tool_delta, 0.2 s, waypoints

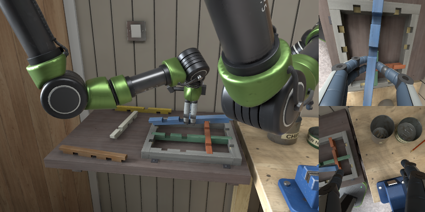R 367 252 670, 9 95 30, 95 1 -31, 126, tips 0 -75 146, 12 74 147, -12 74 147. L 108 352 758, 0 99 15, 24 -14 96, 13, tips 0 15 144, 12 -16 146, -12 -16 146. Base. Camera 464, 0 37 93, 100 1 0

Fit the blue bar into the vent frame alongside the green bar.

R500500500 L491482513523510495487t500481492i500517493m500517493 B500500500
